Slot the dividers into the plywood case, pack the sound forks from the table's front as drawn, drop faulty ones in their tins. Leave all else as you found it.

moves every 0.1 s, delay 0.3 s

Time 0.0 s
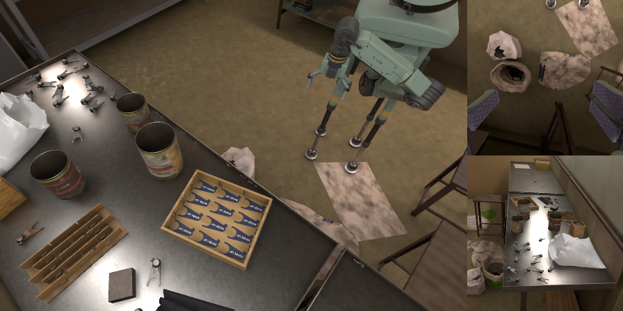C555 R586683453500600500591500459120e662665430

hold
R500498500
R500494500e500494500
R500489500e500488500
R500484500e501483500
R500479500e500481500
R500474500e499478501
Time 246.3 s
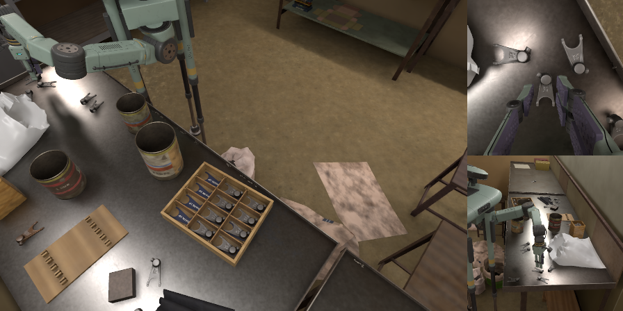C555 R280692495486599496477500597033e362641445

R500506500
R500511500500500500495
R500515500
R500516500
R500515500
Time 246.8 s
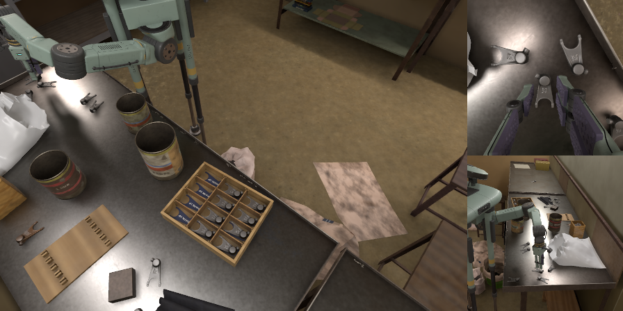C555 R279693495486599496477500597033e361642445

R500513500
R500509500
R500505500500501500494
R500502500
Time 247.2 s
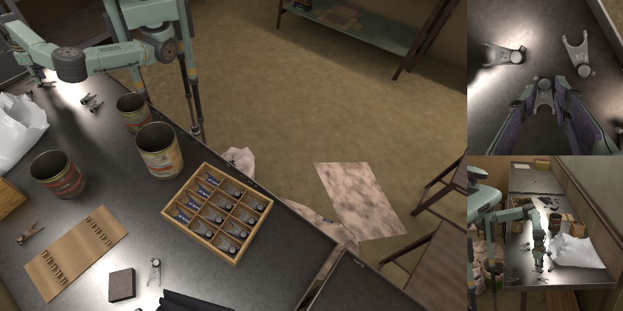C555 R279700495486599496477500597028e361645444

R500501500
R500501500
R500501500500500500495
hold
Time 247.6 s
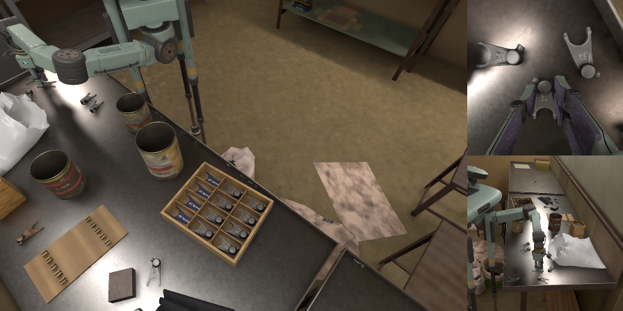C555 R279703495486599497478500597024e361646443

R500500500500500500495
hold
hold
hold
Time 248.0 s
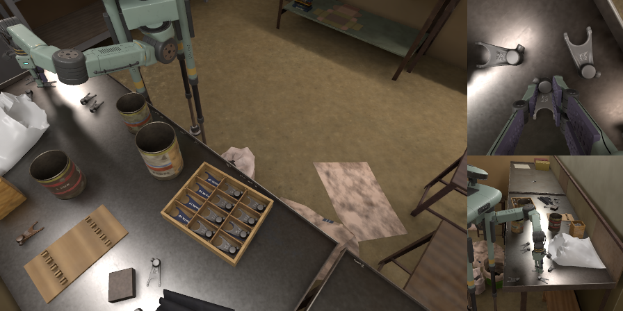C555 R279703495486599496478500597021e361646443

R500493500
R500486500
R500478500
R501473499500499500500e501492502
R506472494501496499500e505491499
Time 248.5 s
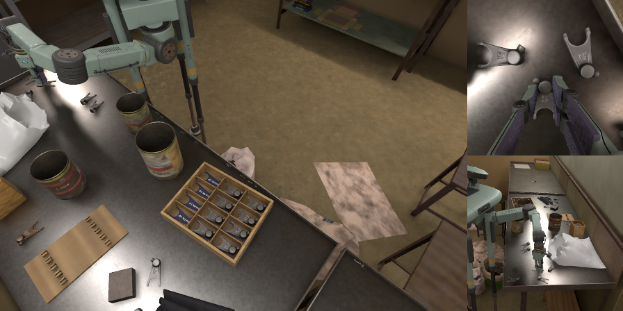C555 R279700495486599497478500597021e361645444

R513476486501492499500
R523483475501488499500
R533492465502485498500
R537497460502485498500
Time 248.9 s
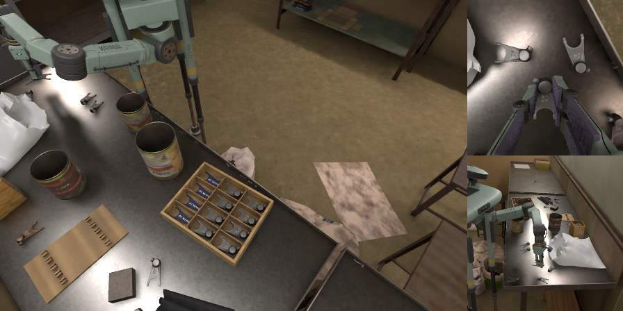C555 R281690493486599497474500596020e362642444

R538499459502485498500
R537500460501485498500
R538500460501485498500
R538500459501485498500e545503483
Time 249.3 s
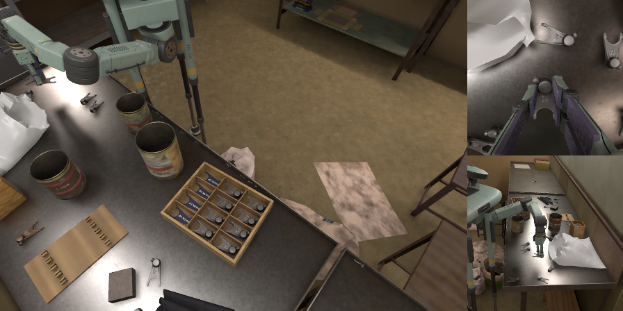C555 R295687478488599497454498589020e376638434

R538500460501485499500
R538501460501485498500
R538500459501485498500
R537500459501485498500
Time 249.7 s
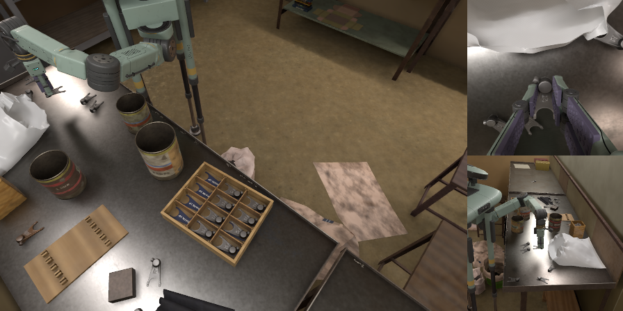C555 R312687460491600496435497576020e396638426

R537500459500485498500
R538500460500485499500e541504499
R538499460500485499500e540504501
R538500459500485499500e538504503
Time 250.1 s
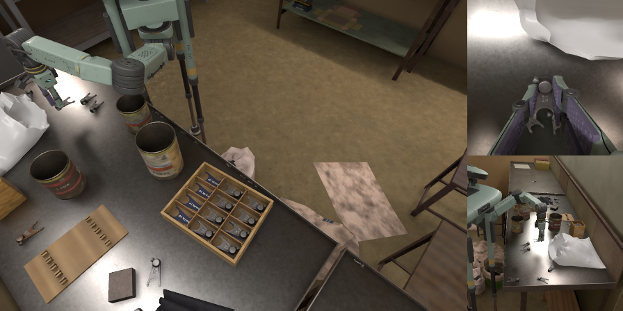C555 R328687442494600496419497559020e416639422

R538500459500484498500
R537500460500485498500
R538500459500485499500
R538500459500485499500
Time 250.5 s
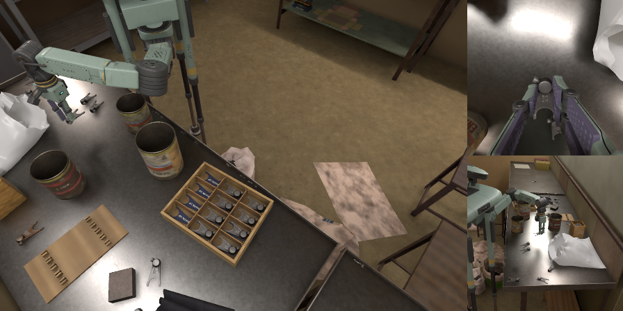C555 R345687424496600495408498539020e434641422

R538499459499485499500
R537499460499485498500
R538500460499485498500e519503507
R537500461499485499500
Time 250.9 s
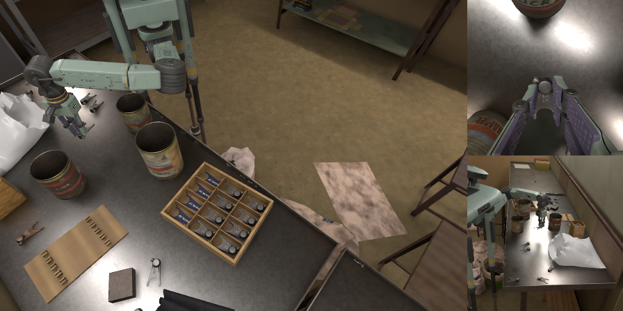C555 R361687406499600495401499517020e448641425

R538500459499485499500
R537499460499486499500
R538500459499485499500
R538500459498485499500
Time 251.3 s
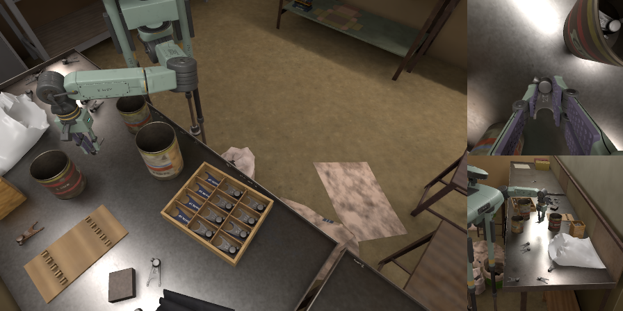C555 R378687389502600494400501493020e457642429

R538500460498485499500
R538499462498485499500
R540499463498484499500
R541499465498485499500
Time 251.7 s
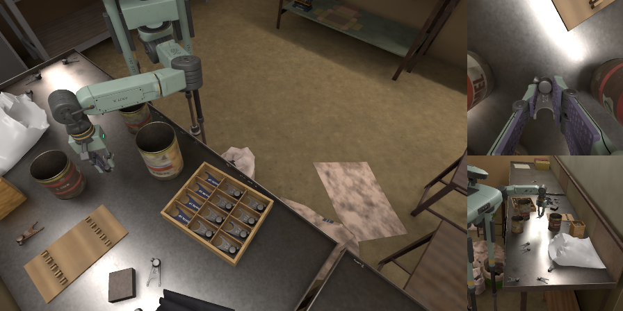C555 R394687371504600494404502471020e460643430

R545500467498485499500
R546500472498485499500
R549500474498485499500
R549499476498485499500
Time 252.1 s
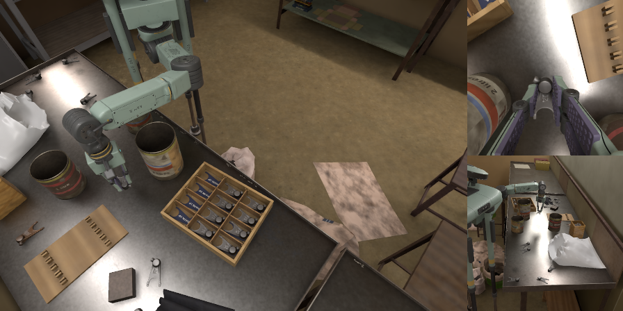C555 R412687355507600494414503450020e461643430

R550500478497485499500
R550501479497485499500
R549501480498486499500
R542503483498488499500
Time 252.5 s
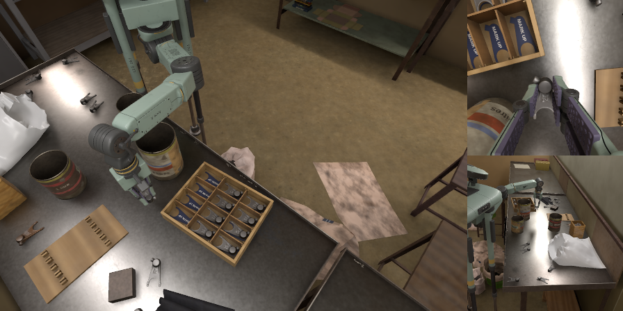C555 R434687344509599493427502431020e461644430

R532505487498490498500
R520504491499494499500
R510502494499497499500
hold
